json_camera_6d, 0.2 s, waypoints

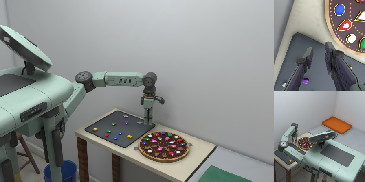R 67 165 1712, -1 91 41, -17 40 -90, 26. Base. Camera 913, 2 -91 -41
{"arm": {"position": [0.067, 0.165, 1.712], "rotation": [0.985, 0.077, -0.152, -0.170, 0.399, -0.901], "gripper": 0.026}, "base": [0.000, 0.000, 0.000]}

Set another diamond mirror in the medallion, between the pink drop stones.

{"arm": {"position": [0.037, 0.150, 1.756], "rotation": [0.995, 0.053, -0.087, -0.101, 0.401, -0.911], "gripper": 0.026}, "base": [0.000, 0.000, 0.000]}
